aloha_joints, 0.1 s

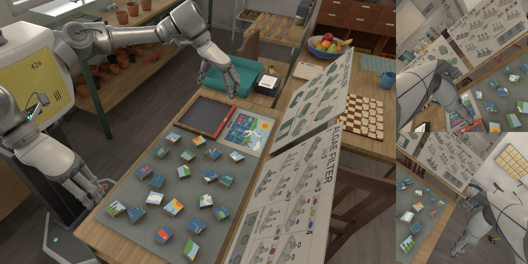R joints 73 66 -38 129 -107 101 -108, 486 -177 342, 0 0 -100, 100 0 0, 104, tips 9 -10 133, 25 112 135, 7 113 135, -11 113 131. L joints 54 67 -27 126 64 -96 58, 614 300 355, 0 0 -100, -100 0 0, 104, tips 9 10 133, 25 -112 135, 6 -112 135, -11 -113 131. Torso joints 773. Base. Camera 874 -339 835, -32 63 -70, 89 46 1
[0.943, 1.173, -0.479, 2.192, 1.113, -1.680, 1.015, 1.00, 0.009, 0.010, 0.133, 0.025, -0.112, 0.135, 0.006, -0.112, 0.135, -0.011, -0.113, 0.131, 1.269, 1.152, -0.664, 2.258, -1.876, 1.768, -1.886, 1.00, 0.009, -0.010, 0.133, 0.025, 0.112, 0.135, 0.007, 0.113, 0.135, -0.011, 0.113, 0.131, 0.773, 0.000, 0.000, 0.000]

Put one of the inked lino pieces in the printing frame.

[0.943, 1.173, -0.479, 2.192, 1.114, -1.680, 1.015, 0.85, 0.009, 0.010, 0.133, 0.019, -0.112, 0.135, 0.004, -0.065, 0.119, -0.012, -0.068, 0.124, 1.269, 1.152, -0.664, 2.258, -1.876, 1.768, -1.885, 1.00, 0.009, -0.010, 0.133, 0.025, 0.112, 0.135, 0.007, 0.113, 0.135, -0.011, 0.113, 0.131, 0.773, 0.000, 0.000, 0.000]
